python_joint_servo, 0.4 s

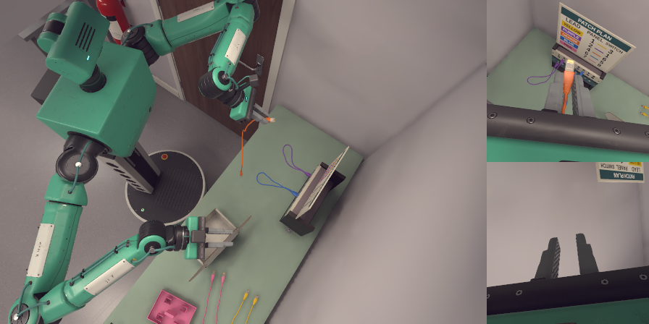R joints 57 81 -42 132 52 -47 46, 585 -328 575, 90 28 -32, -29 96 0, 23. L joints 109 28 -83 116 63 -98 -92, 592 64 612, 75 6 -66, 8 -100 0, 12. Torso joints 838. Base. Camera 616 -400 1396, -6 35 -93, 96 27 4
right.servo_j([0.997, 1.407, -0.731, 2.297, 0.906, -0.812, 0.801])
right.gripper.move(0.023)
left.servo_j([1.907, 0.489, -1.444, 2.024, 1.098, -1.716, -1.601])
left.gripper.move(0.012)
torso.move(0.838)
base.move(0.000, 0.000, 0.000)

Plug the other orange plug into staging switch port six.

right.servo_j([0.996, 1.411, -0.730, 2.300, 0.908, -0.810, 0.802])
left.servo_j([1.910, 0.487, -1.446, 2.027, 1.095, -1.720, -1.600])
left.gripper.move(0.000)
